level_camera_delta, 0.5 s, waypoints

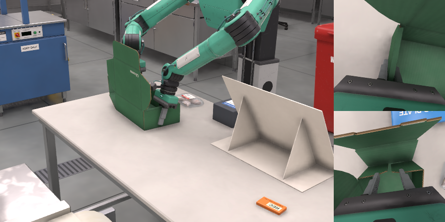R -148 667 1903, -1 100 0, 84 1 54, 52. L -24 734 1680, -25 95 -16, -53 0 85, 9. Base. Camera 759, 0 38 93, 100 -1 0

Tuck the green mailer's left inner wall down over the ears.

R500501500500500500501 L500524501501500500499 B500500500
